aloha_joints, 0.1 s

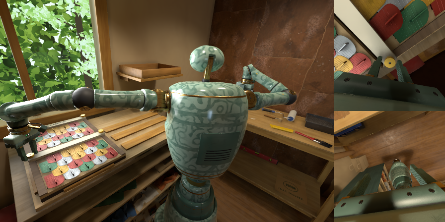R joints 154 91 -117 121 -136 149 -147, 337 -431 240, 0 1 -100, -86 -50 -1, 110. L joints 67 111 -104 41 -73 86 151, 29 823 80, -2 0 -100, -97 26 2, 40. Torso joints 288. Base. Camera -611 336 567, 90 -19 -40, -18 -98 6
[1.169, 1.942, -1.821, 0.711, -1.275, 1.500, 2.640, 0.37, 2.689, 1.581, -2.046, 2.114, -2.376, 2.597, -2.570, 1.00, 0.288, 0.000, 0.000, 0.000]

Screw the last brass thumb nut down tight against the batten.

[1.171, 1.946, -1.824, 0.716, -1.274, 1.497, 2.633, 0.20, 2.689, 1.582, -2.046, 2.114, -2.376, 2.598, -2.571, 1.00, 0.288, 0.000, 0.000, 0.000]
